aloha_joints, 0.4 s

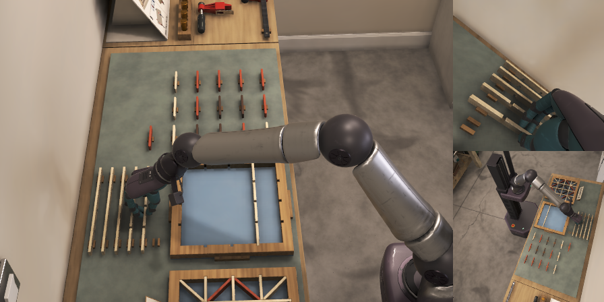R joints 26 43 5 71 21 31 -38, 698 -206 34, 4 0 -100, 100 -1 4, 4, tips 15 36 125, 24 55 126, 7 55 126, -10 40 66, -22 39 60. Torso joints 571. Base. Camera 508 640 1254, -1 -64 -77, -100 3 -2
[0.459, 0.756, 0.096, 1.240, 0.364, 0.534, -0.657, 0.04, 0.015, 0.036, 0.125, 0.024, 0.055, 0.126, 0.007, 0.055, 0.126, -0.010, 0.040, 0.066, -0.022, 0.039, 0.060, 0.571, 0.000, 0.000, 0.000]

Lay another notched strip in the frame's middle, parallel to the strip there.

[0.458, 0.749, 0.092, 1.236, 0.361, 0.545, -0.652, 0.00, 0.016, 0.051, 0.120, 0.023, 0.049, 0.123, 0.006, 0.048, 0.123, -0.010, 0.040, 0.063, -0.021, 0.039, 0.058, 0.571, 0.000, 0.000, 0.000]
